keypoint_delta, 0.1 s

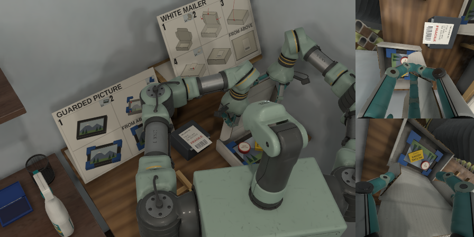R 337 961 964, -21 97 -13, -80 -25 -55, 98, tips 0 -56 147, 50 29 147, -50 29 147. L 183 978 858, -6 99 9, -95 -8 29, 0, tips 0 7 146, 7 0 145, -5 -6 146. Base. Camera 2056, 0 75 67, 100 0 0

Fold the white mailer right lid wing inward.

R535519459473497522505500497t500504500i500500500m500500500 L542523451433475553505503532t500473479i466516468m533523467 B500500500
